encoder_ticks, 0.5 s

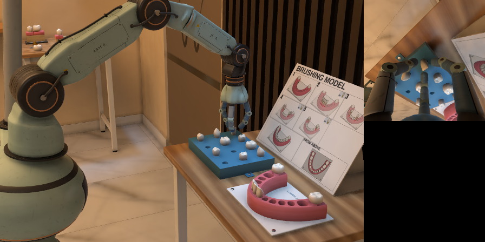R joints -9 48 69 -2 55 79, 607 96 69, 1 0 -100, 36 -93 0, 32, tips 0 -24 147, 21 12 147, -20 12 147. Torso joints 281. Base. Camera -80 -1207 658, 33 87 -36, 93 -36 -2
1948,2599,2830,2030,2675,2944,32,0,-24,147,21,12,147,-20,12,147,281,0,0,2048

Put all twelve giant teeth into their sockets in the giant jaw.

1948,2613,2834,2029,2657,2944,32,0,-24,147,21,12,146,-20,12,147,281,0,0,2048
